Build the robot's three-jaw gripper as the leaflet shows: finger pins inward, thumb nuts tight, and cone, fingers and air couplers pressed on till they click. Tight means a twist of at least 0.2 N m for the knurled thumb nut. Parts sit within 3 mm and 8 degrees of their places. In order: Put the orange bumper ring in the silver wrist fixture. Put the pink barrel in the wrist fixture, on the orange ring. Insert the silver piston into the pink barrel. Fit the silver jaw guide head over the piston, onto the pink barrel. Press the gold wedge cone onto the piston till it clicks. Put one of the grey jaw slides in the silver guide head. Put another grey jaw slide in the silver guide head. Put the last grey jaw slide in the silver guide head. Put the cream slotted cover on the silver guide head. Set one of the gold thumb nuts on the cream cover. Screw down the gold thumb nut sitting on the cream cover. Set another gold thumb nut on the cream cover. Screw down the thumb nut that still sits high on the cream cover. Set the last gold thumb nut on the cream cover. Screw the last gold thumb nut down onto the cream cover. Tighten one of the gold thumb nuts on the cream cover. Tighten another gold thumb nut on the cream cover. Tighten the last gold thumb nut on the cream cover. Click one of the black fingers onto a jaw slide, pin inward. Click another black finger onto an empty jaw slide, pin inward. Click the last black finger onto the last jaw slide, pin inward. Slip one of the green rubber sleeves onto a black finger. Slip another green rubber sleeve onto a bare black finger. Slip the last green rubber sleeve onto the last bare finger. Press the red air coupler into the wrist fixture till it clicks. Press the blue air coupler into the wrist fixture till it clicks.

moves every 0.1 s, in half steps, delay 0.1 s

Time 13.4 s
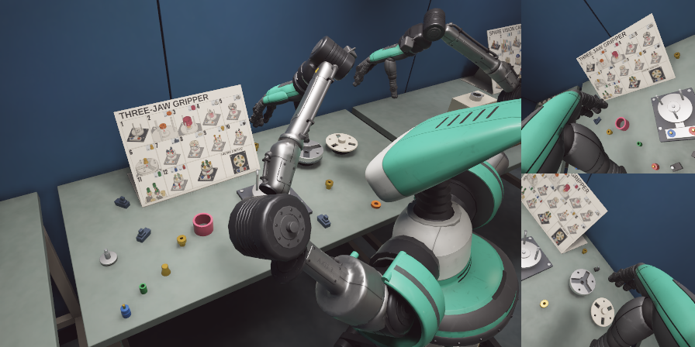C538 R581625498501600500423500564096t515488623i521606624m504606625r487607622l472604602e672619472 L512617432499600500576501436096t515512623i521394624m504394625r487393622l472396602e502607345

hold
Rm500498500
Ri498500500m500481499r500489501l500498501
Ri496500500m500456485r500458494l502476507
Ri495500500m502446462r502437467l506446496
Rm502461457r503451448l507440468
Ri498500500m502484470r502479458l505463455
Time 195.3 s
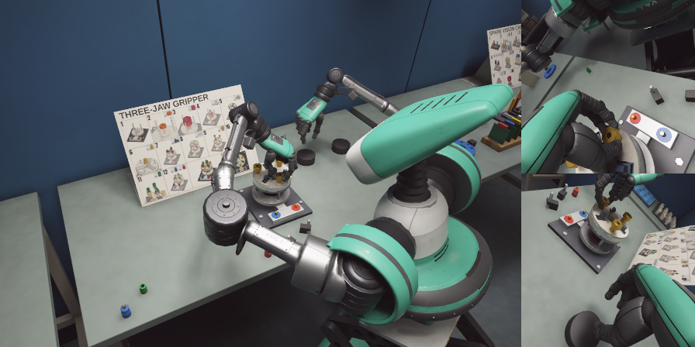C538 R543685525500600501423501436022t515522624i515572626m506544574r490540566l479539559e631669515 L514680467499600501400499504015t518468624i525439625m505438625r490457556l478458551e482648391

L507496503497524502500
L507496503498520501500t491464481
hold
hold
L501500502500500500500
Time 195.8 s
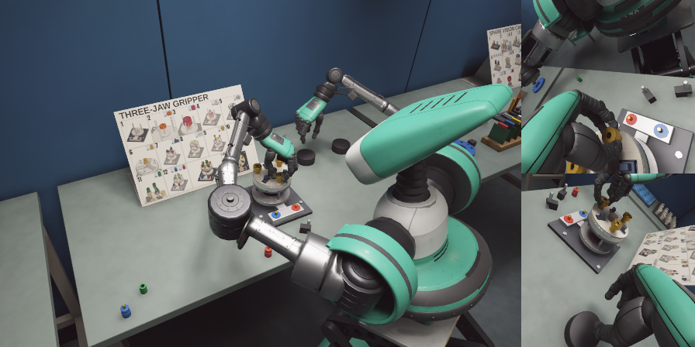C538 R543685525500600501423501436022t515522624i515572626m506544574r490540566l479539559e631669515 L514679467499600501402499518015t518469624i525439625m505438625r490457556l478458551e484648395

hold
hold
hold
hold
L507498503498496501500t496480493i497510497m500511496
L507496503498488501500t499498500i500501500m500501500
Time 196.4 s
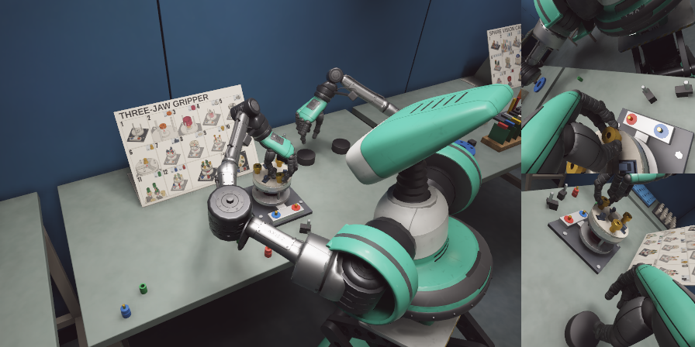C538 R543685525500600501423501436022t515522624i515572626m506544574r490540566l479539559e631669515 L514680467499600501401499517015t518468624i525439625m505437625r490457556l478458551e483648395

L507496503498488501500t500501500i500499500m500499500
L504498502498492501500i500499500m500498500
L504498502498496501500t499500499i500498500m500498500
Lt498501499i500498500m500497500
Lt497506500i500493500m500494500r500502502l500501501
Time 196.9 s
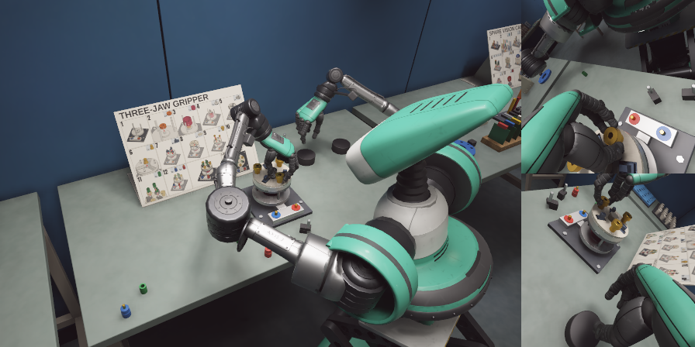C538 R543685525500600501423501436022t515522624i515572626m506544574r490540566l479539559e631669515 L514679467499600500400499509022t519473624i525436625m505435625r490457556l478458551e483648393

L502496499t496505500i499493500m501495500r500502506l501502505
L502480499t496504500i499495500r500500505l500501504
L502464499500496500500t498502500i499497500m501498500r500500503l501502504
L502462503500478500500r500500502l501502503
L502468506500460500500r500500502l501501503e491480475
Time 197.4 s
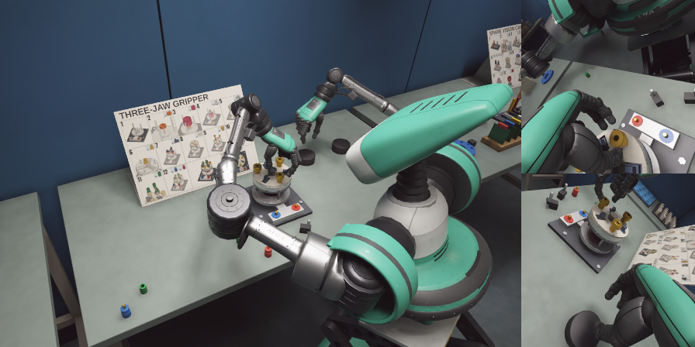C538 R543685525500600501423500436022t515522624i515572626m506544574r490540566l479539559e631669515 L515674468499600500400499506034t515478624i524429625m506429625r490459561l478461556e483647394

L499480510500446500500m500499500r500500502e486480464
L499488510500436500500r500500502e482486454
L500494512500432500500r500500502l500500501e484484453
L500494512503432501500l500500501
L500496512503432501500
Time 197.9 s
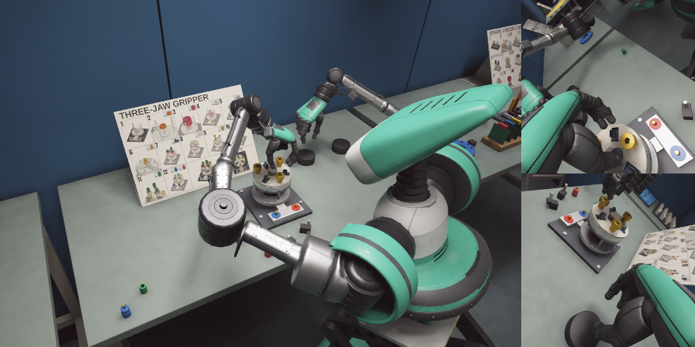C538 R543685525500600501423500436022t515522624i515572626m506544574r490540566l479539559e631669515 L515670471499600499411498455035t515479624i524428625m506428625r490459565l479461559e480642385

L500496512500432500500r500501501
L501496513500432500500e500464467
L501496513502432499500
L501498513503432501500
L500498512500434500500
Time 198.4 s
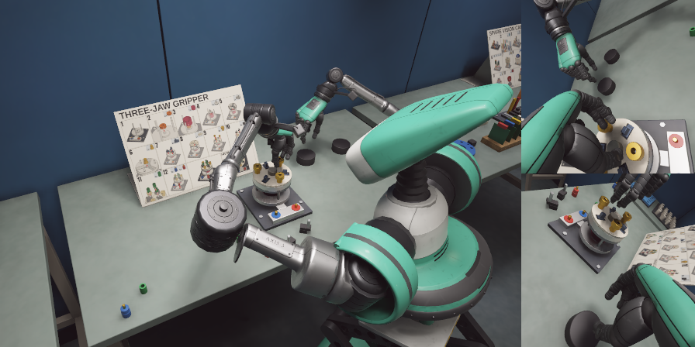C538 R543685525500600501423500436022t515522624i515572626m506544574r490540566l479539559e631669515 L515670474499600500453499412036t515479624i524428625m506428625r490460566l478461559e479635375

L500498512500434500500e523446495
L501498513500432500500
L501498513501430502500
L501498513501432502500
L501498513500432500500
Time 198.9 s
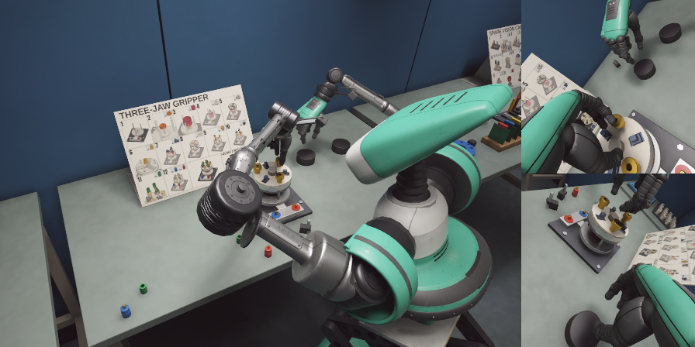C538 R543685525500600501423501436022t515522624i515572626m506544574r490540566l479539559e631669515 L515669478499600500513500401036t515479624i524428625m506428625r490460566l478461559e485622374

L501500513500432500500e545452533
L500500514500432500500e549454540
L501500513501432502500e551462546
L501500513501432502500e551470550
L500502512500432500500e544488557
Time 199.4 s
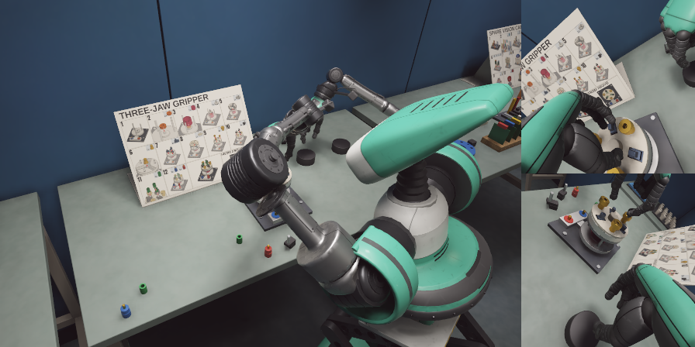C538 R543685525500600501423501436022t515522624i515572626m506544574r490540566l479539559e631669515 L515669481500600500563500422036t515479624i524428625m506428625r490460566l478461559e496611383

L501500513500432500500e537504562
L501502513500432500500
L501504513500432500500
L501504513500432500500e540518562
L501506513500436500500e525538565
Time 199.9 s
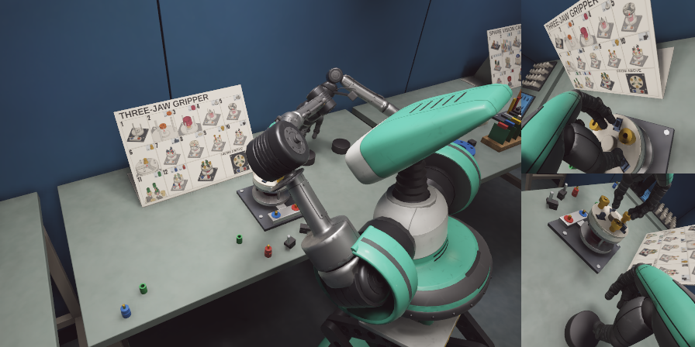C538 R543685525500600501423501436022t515522624i515572626m506544574r490540566l479539559e631669515 L515670484500600501598500479036t515479624i524428625m506428625r490460566l478461559e507610398

L500506512498440501500e514554562
L500510507498452501500e506554551
L500510504500468500500e501544535
L499506503500484500500
hold
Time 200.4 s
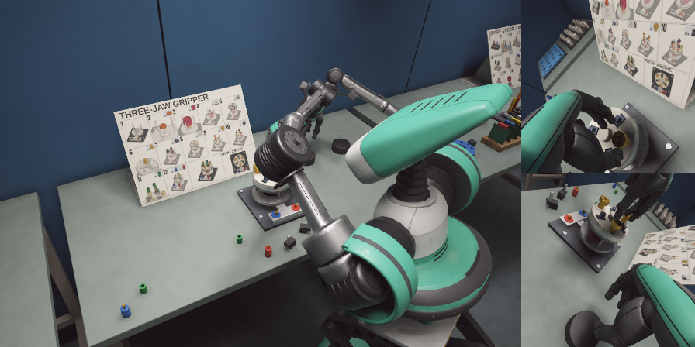C538 R543686525500600501423501436022t515522624i515572626m506544574r490540566l479539559e631669515 L515672487500600501598500521036t515479624i524428625m506428625r490460566l478461559e511622412

hold
hold
L500510500
L500524500e489516502
L500532500e483530506
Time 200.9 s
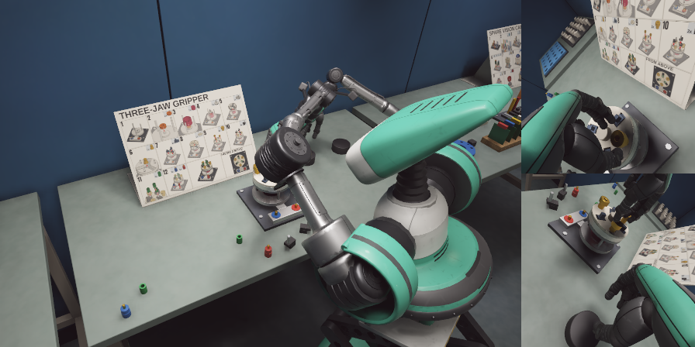C538 R543685525500600501423500436022t515522624i515572626m506544574r490540566l479539559e631669515 L515674487499600500598500522036t515479624i524428625m506428625r490460566l478461559e511623413

L499530498e484526505
L499518498e492514503
hold
hold
Lt500498501i500503500m500503500
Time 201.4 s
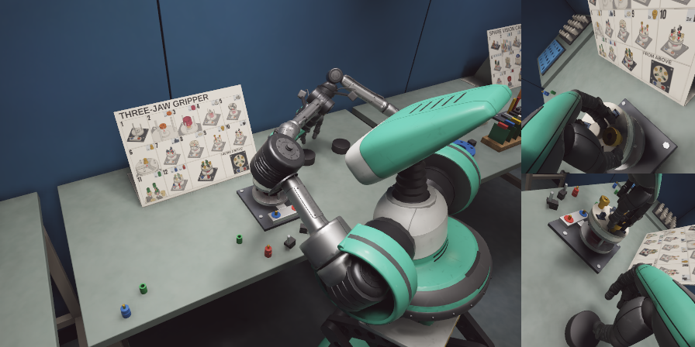C538 R543685525500600501423500436022t515522624i515572626m506544574r490540566l479539559e631669515 L515679487499600500598500522036t515479624i524428625m506428625r490460566l478461559e508628414

Lt500496501i500505500m500505500
L500500500t500495500i500505500m500505500
Lt500494500i500505500m500505500
Lt500494500i500505500m500505500
Li500505500m500505500
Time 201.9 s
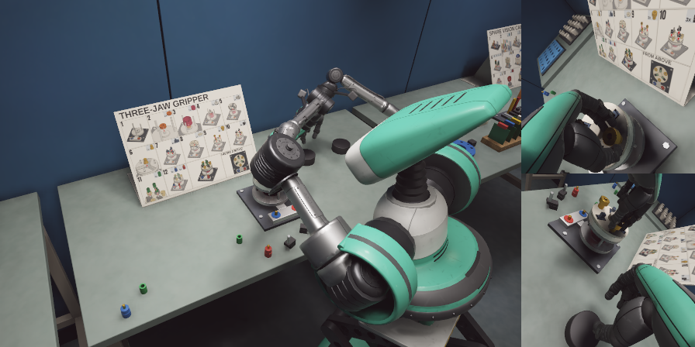C538 R543685525500600501423500436022t515522624i515572626m506544574r490540566l479539559e631669515 L515679487500600500598500522023t515473625i524435625m506435625r490460566l478461559e508628414

Lt500500499i500505500m500501500
Lt500498499i500501500m500502499
Lt502482495i498507498m500508497r500500499l501499499
Lt503468488i497514494m499515493r500500497l501499498
Lt503468488l501500497
Lt503470488r500500497l501500497
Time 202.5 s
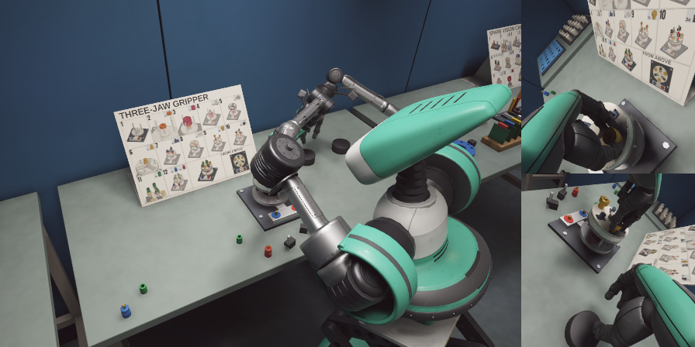C538 R543685525500600501423500436022t515522624i515572626m506544574r490540566l479539559e631669515 L515679487500600500598500522017t515470624i524438625m506437625r490460564l479460558e508628414

Li498514495r500500497
Lr500500497l500500498
Lm500514494r500500497l500500498
hold
Lr500499497l500499498
hold
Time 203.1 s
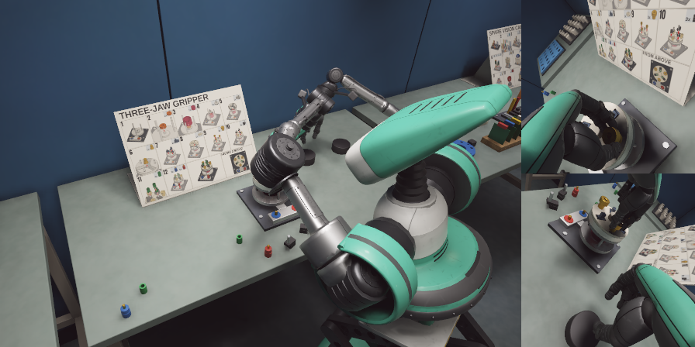C538 R543685525500600501423500436022t515522624i515572626m506544574r490540566l479539559e631669515 L515679487500600500598500522017t515470624i524439625m506437625r490460559l479461554e508628414

L497498499
Lr500499499l500499499
Lt503469487i497515494m499515493
Lt504465484i497517493m499517492r500499499l500499499
Lt505461481i497519492m499519491r500499499
L499498498501514502500t505460480i496519492
L498498501501538502500m498520490r499499499
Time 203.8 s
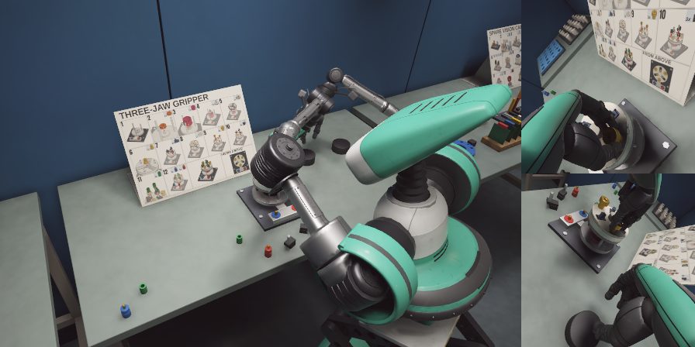C538 R543685525500600501423500436022t515522624i515572626m506544574r490540566l479539559e631669515 L515679487500600500598500522016t515470624i525439625m507437625r490458556l478458551e508628414

L498498501500556500500
L497498499500562500500
L497498499500562500500
L499498498500564500500t502460480i498521492m502517492
L498498501500564500500e452518459
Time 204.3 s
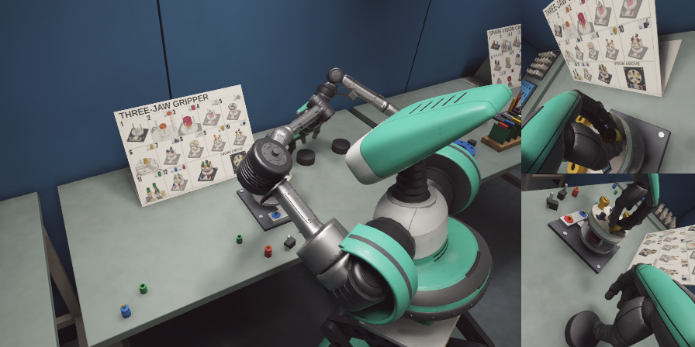C538 R543685525500600501423500436022t515522624i515572626m506544574r490540566l479539559e631669515 L515679487499600500599501483016t518469624i522438625m503440625r489457556l478458551e500626406

L498498501502564499500
L498498501502564499500t500460480i499521491m499517491
L500498500500564500500
L501498502500564500500
L501498502502564499500t498460479i496518492m498518490e468522461
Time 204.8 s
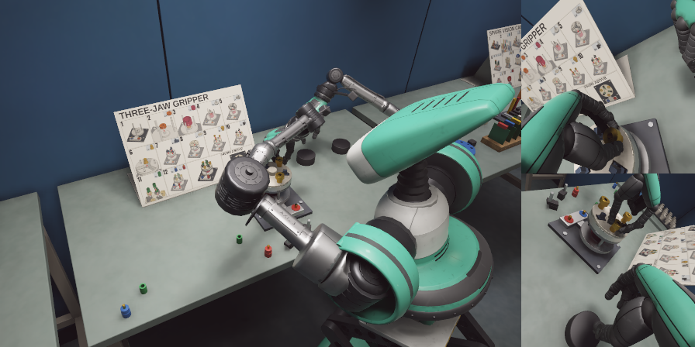C538 R543685525500600501423500436022t515522624i515572626m506544574r490540566l479539559e631669515 L515679487499600500570501428016t519470624i525440625m507438625r489457556l478458551e489631395

L498498501502562499500i496516493
L498498501500562500500
L498498501500564500500
L498498501502564499500e481530479
L497498502502564499500
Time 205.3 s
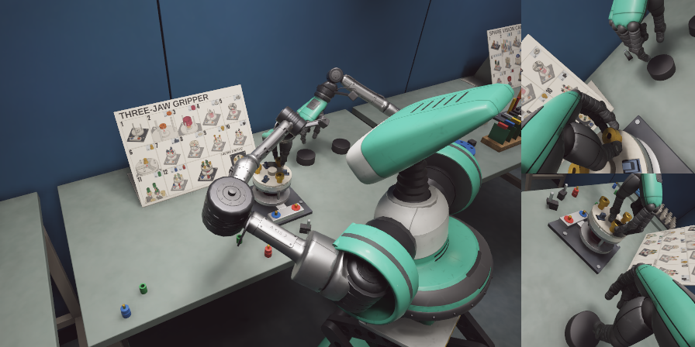C538 R543685525500600501423500436022t515522624i515572626m506544574r490540566l479539559e631669515 L515679487498600499521500402015t517469624i526441624m507437625r489457556l478458551e482638387

L497498502501564497500
L498498504499564498500
L499498503500564500500
L499498503502564499500t498461480m498519490e504526521
L499498503501564497500
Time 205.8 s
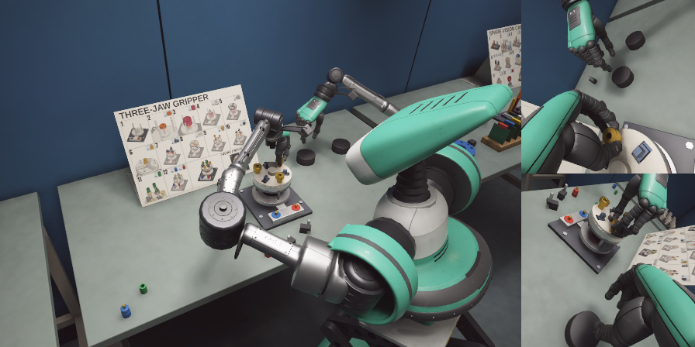C538 R543685525500600501423501436022t515522624i515572626m506544574r490540566l479539559e631669515 L515679487498600499465499406015t518469624i526441624m507437625r489457556l478458551e480647387

L499498503502564499500
L498498504500564500500
L499498506500564500500
L499498506500564500500e529502548
L499498506500564500500t494462481i495516493m502519491
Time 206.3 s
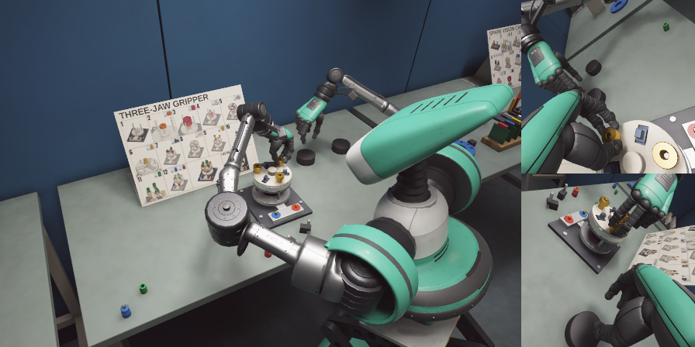C538 R543685525500600501423501436022t515522624i515572626m506544574r490540566l479539559e631669515 L515679486498600500420498440013t520468624i526441624m503439624r489457556l478458551e483653395

L500496504500564500500e538488556
L502496506499556498500t491465482m503520490
L502496506499540498500
L503496505500528500500t489466482i495518492m505520489
L503496505501522502500
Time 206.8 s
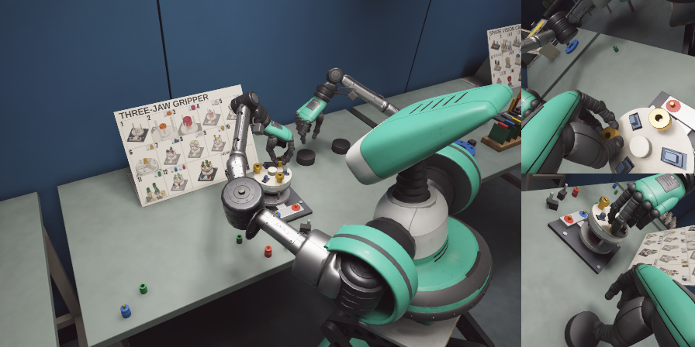C538 R543685525500600501423501436022t515522624i515572626m506544574r490540566l479539559e631669515 L515679486499600500401499484009t523465623i525440625m500440624r489457556l478458551e491652407

L504496507500522500500t487466482m505520488
L504496507500522500500
L503496505500518500500
L501500502500496500500t488464481m500519491
Lt500463480i496516493m497520490
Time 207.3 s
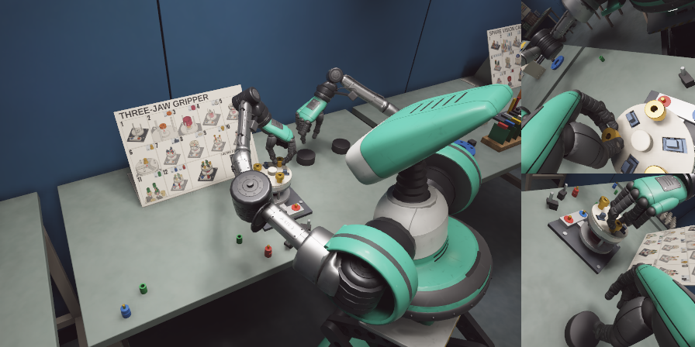C538 R543685525500600501423501436022t515522624i515572626m506544574r490540566l479539559e631669515 L515679486499600500400499502012t521466624i524442624m508437625r489457556l478458551e496651411

hold
hold
Lt498467482m499522489
L500496507500500500500t498474488i499513495m500517493
L500482507t499491497i500504498m500506498
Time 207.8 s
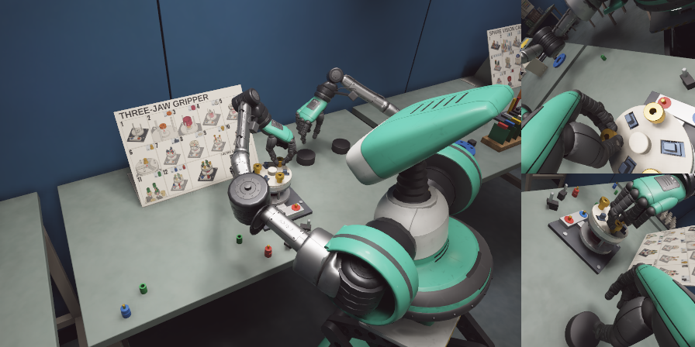C538 R543685525500600501423501436022t515522624i515572626m506544574r490540566l479539559e631669515 L515679485499600500400499498009t523464623i522442624m505436625r489457556l478458551e494652410

L501468509500496500500t500501500i500499500m500499500
L500464507500486500500t499501500i499499500
L500468504500472500500t498502500i499500499m500499499
L501488502500456500500t497509501i500493500m500494500r500502502l500501501
L502496499500442500500t495512501i500490501m500493500r500502506l500501503e455500445
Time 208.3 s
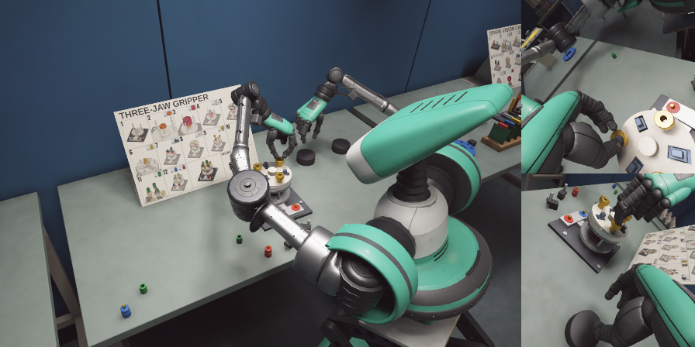C538 R543685526500600501423500436022t515522624i515572626m506544574r490540566l479539559e631669515 L515673487499600500401499485013t523466623i523440624m506434625r489458556l478458551e494649409

L501500497502434499500t494510501m500496500r500500505
L500498500502432499500t495505501i501495501r500500503l501501505
L501498502502432499500r500500502
L503498501500432500500t498501500r500500502l500500503
L502498499500432500500r500500502l500500502e481472453
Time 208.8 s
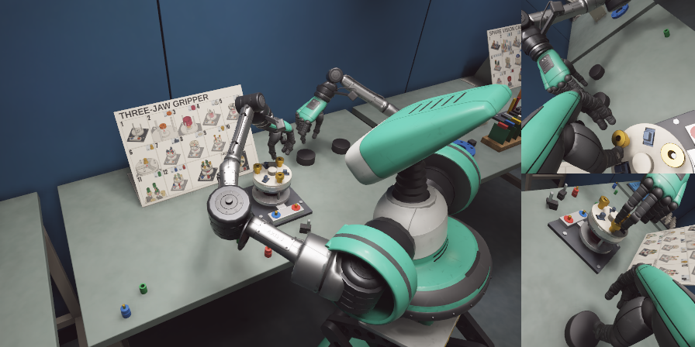C538 R543685525500600501423500436022t515522624i515572626m506544574r490540566l479539559e631669515 L515674487499600500427499432032t516477624i524430625m506429625r490459562l478460557e484649395

L500498500500432500500r500500502
L500498500501432502500r500500502
L501500502501430502500l501500501
L501498502502430499500r500500501
L501498502502434499500r500501501l501501501e510458494
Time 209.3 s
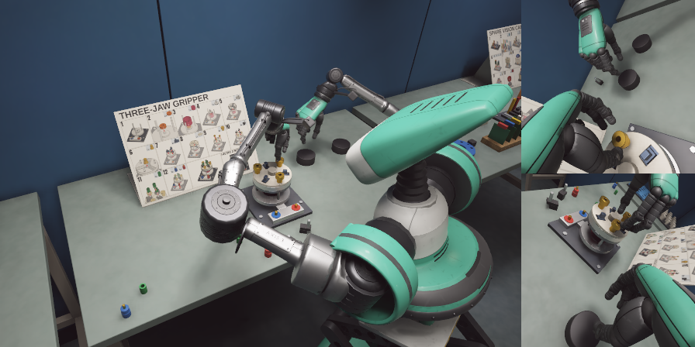C538 R543685525500600501423500436022t515522624i515572626m506544574r490540566l479539559e631669515 L515673487498600500480500402033t515477624i524429625m506429625r490459565l478460559e481641386

L503498501500444500500
L503498501500454500500
L500498500500468500500
L500500500500482500500
hold
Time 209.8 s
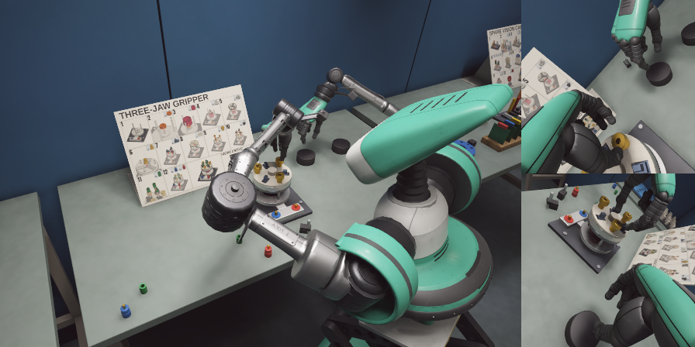C538 R543685525500600501423500436022t515522624i515572626m506544574r490540566l479539559e631669515 L515673488499600501521501402033t515477624i524429625m506429625r490460566l479461560e484633386

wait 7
L502500499
hold
hold
hold
L502510499
L501520497e498502497
L501526497e498502497
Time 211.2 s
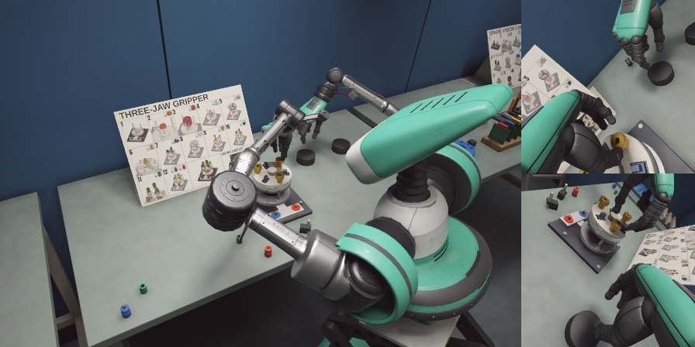C538 R543685525500600501423500436022t515522624i515572626m506544574r490540566l479539559e631669515 L515674487499600500522501403033t515477624i524429625m506429625r490460566l479461560e484633387

L498524497
L499516498
hold
L502500499
Lt500498500i500503500m500503500
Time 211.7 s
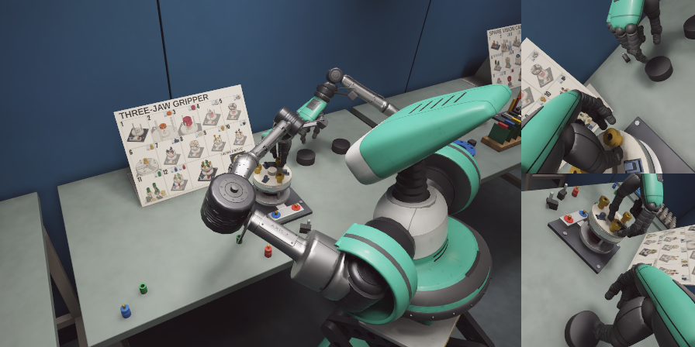C538 R543685525500600501423500436022t515522624i515572626m506544574r490540566l479539559e631669515 L515679487499600500522501403033t515477624i524429625m506429625r490460566l479461560e483634386

Lt500496500i500505500m500505500
Lt500496500i500505500
Lt500496500i500505500m501505500
Lt500496500i500505500m501505500
Lt500501500i500506500m500505500
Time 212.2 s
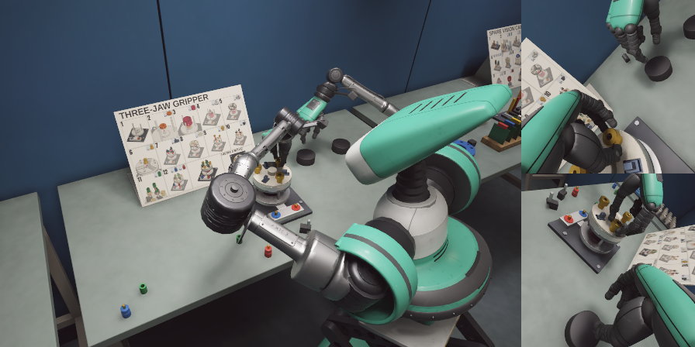C538 R543685525500600501423500436022t515522624i515572626m506544574r490540566l479539559e631669515 L515679487499600500522501403024t515474624i524435626m506434625r490460566l479461560e483634386

Li500506500m500501500
Lt500498500i499501500m500501500
Lt501482496i498507497m499508497r500500499l500499499
Lt503470490i497513494m499514494r500500497l500500497
Lt503470489i498515494m499514493l501500497
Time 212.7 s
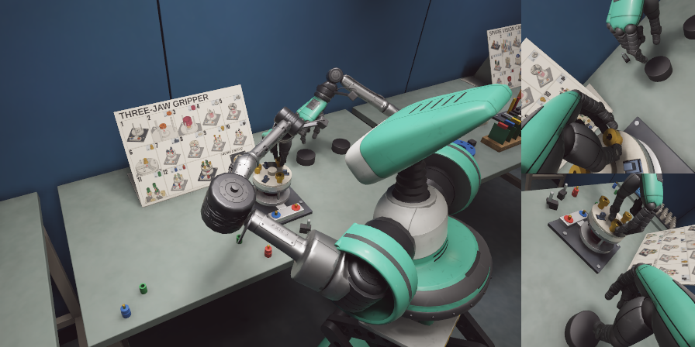C538 R543685525500600501423500436022t515522624i515572626m506544574r490540566l479539559e631669515 L515679487499600500522501403018t515472624i524440625m506438626r490460565l479461559e483634386

Lt503471489i498516494m500515493r500500497l501500497
Lr500500497l501499497
hold
Lr500499497l500500498
L500498500500504500500t504465485i495517493m498518492l500500498
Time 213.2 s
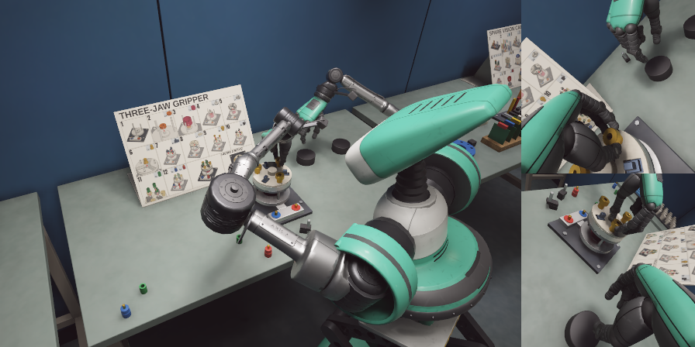C538 R543685525500600501423500436022t515522624i515572626m506544574r490540566l479539559e631669515 L515679487499600500523501403016t515471624i525441625m507438625r490460561l479460554e483634386

L500498500500526500500t504461482i495519492m498519491r500499497l500500498
L500500500500550500500t505460480i496520491m498520490l500499498
L500500500500562500500r500499498
L502498499500564500500t502460480l500499499
L498498501500562500500t500462481i493517492r500499499l500499499e494532506
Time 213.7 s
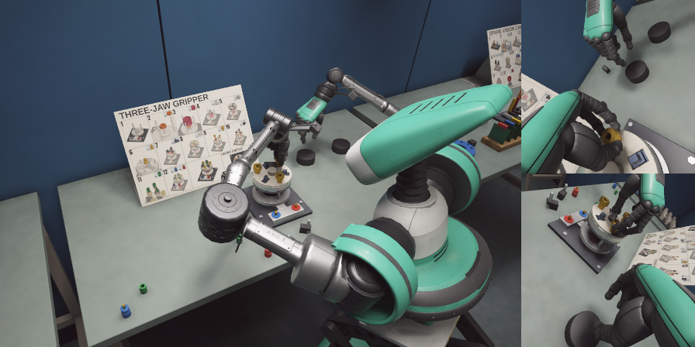C538 R543685525500600501423501436022t515522624i515572626m506544574r490540566l479539559e631669515 L515679487498600500488500401011t519468624i527444624m501441625r490459557l478459552e481639385

L498498504502562499500t499464482i493515493m504519489r500499499
L498498504502564499500
L497498502500564500500t495465483i495518492r500499499
L496498500500564500500t493465482i496515493m495520490
L494498499500564500500e517516541
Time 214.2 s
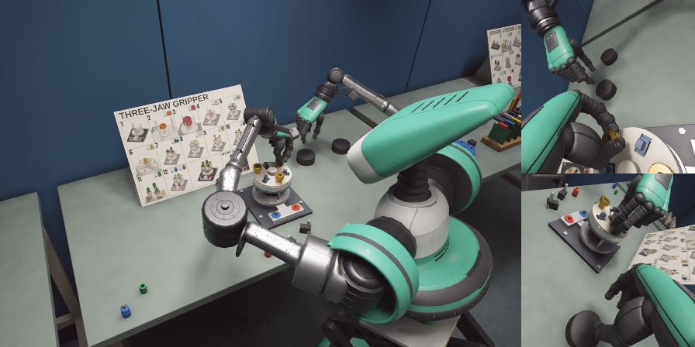C538 R544685525500600501423500436022t515522624i515572626m506544574r490540566l479539559e631669515 L516679487499600500436499423008t524466623i524446624m510440624r490457556l478458551e481648389

L488498503501562502500t491468483i497510495
L488498508501562502500t491469483i497510496m501524487
L488498510500562500500t496473485i497513494m503520490
L488500508498562501500t495477488i498517493
L487500506498562501500i498517492m498519490
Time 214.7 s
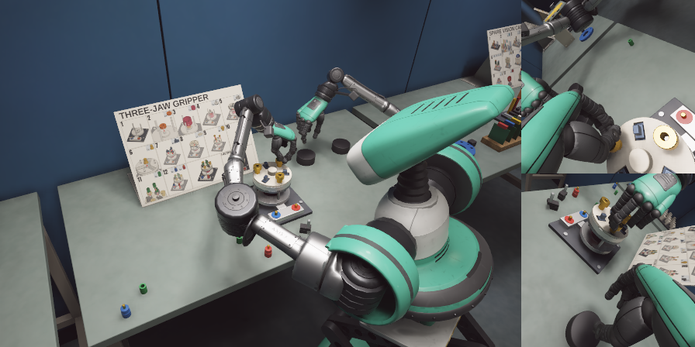C538 R544685525500600501423500436022t515522624i515572626m506544574r490540566l479539559e631669515 L517679486499600501404500471000t527449617i520447624m507445623r490457556l478458551e487652401

L486500500498558501500i500518492m497516492e549484550
L484498498501536502500t493485491i500520491m497516492
L484500498499514503500i496520491m497516491
Lt490483491i496521491m497517491
Lt490483490
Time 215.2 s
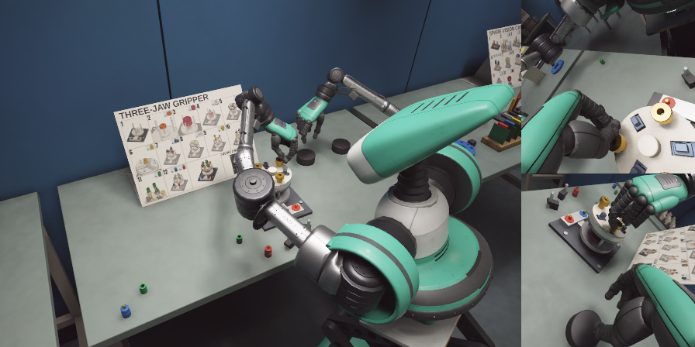C538 R544685525500600501423500436022t515522624i515572626m506544574r490540566l479539559e631669515 L517679487500600501400500505000t531445616i522446625m507448624r490457556l478458551e496650412

L496500500500500500500i496522490m498517490
L496502500t490482488i495522489m498517489
Li495521490
Lt491482487i495520491m499513492
Lt490482487i493519492
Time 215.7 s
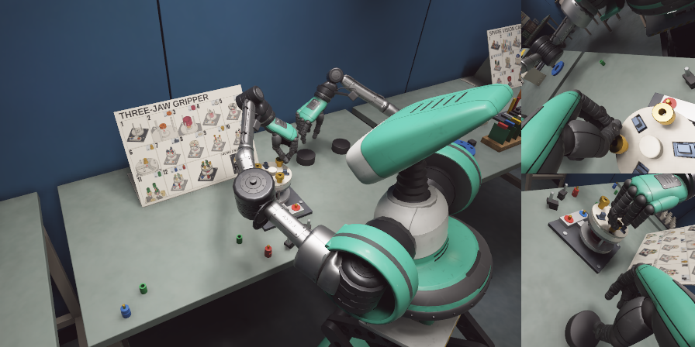C538 R543685525500600501423500436022t515522624i515572626m506544574r490540566l479539559e631669515 L518679487501600501400501506000t532445616i524448625m506453622r490457556l478458551e496650412

Lt494482487i492518493
L488490496t492486490i491512496m499507495r500500501l500500501
L488474496t488505499i493497501m501492500r500501504l501501503
L490466495498492501500t489527505i497481503m501481502r500502508l501502507
L488468493498480501500t493531506i503478503r500502505l500502505
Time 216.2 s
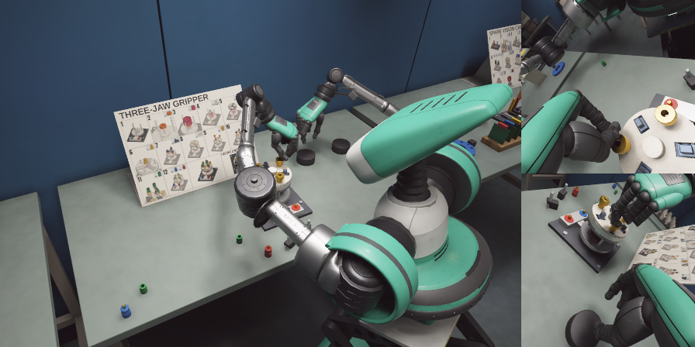C538 R543686526500600500423500436022t515522624i515572626m506544574r490540566l479539559e631669515 L518676488501600501400501505000t529450616i518448626m507450622r490458558l478459553e497650412

L495484496500464500500t490525505m501483503r500500502
L499494498501450502500t492511502i501489499m499491501r500500502l500500502e456500454
L498500501499440503500i501496498
L497498499498436501500t497500501i502497498
L498500497499436498500t499499501i502499498r500500502l501500501e463494443
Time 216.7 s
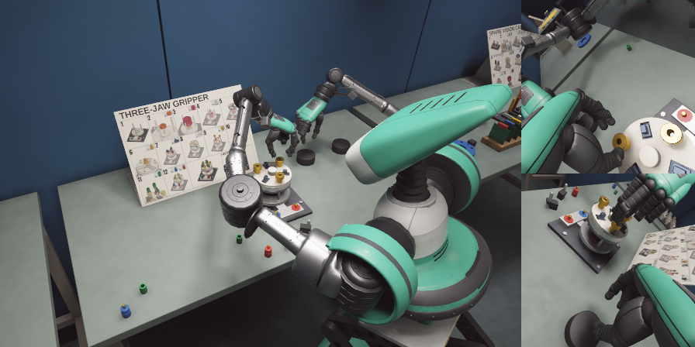C538 R543685525500600501423500436022t515522624i515572626m506544574r490540566l479539559e631669515 L516673487499600501406499465035t517479622i521429627m506429625r490459564l478461558e489648404

L498500497502436499500t499499501
L497500499500436500500r500501501
L497500499500436500500
L497498499500436500500t500499501i500501500e486468457
L497498499500436500500t499499501i501501499
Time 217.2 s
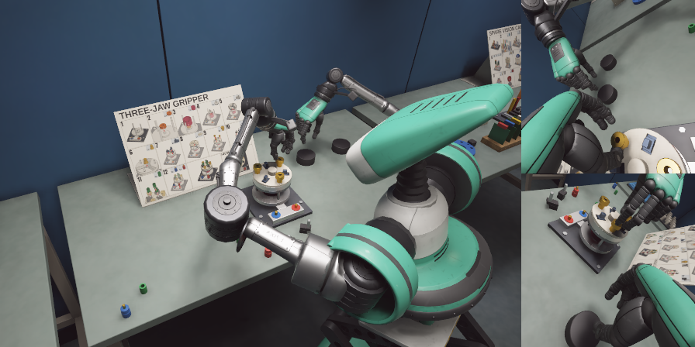C538 R543685525500600501423500436022t515522624i515572626m506544574r490540566l479539559e631669515 L515673487499600500441499419035t516478623i523428626m506429625r490460566l479461559e482645391

L497498499500436500500
L499498498500434500500
L499500498500436500500
L497500499500438500500
L497500499500446500500e516462502
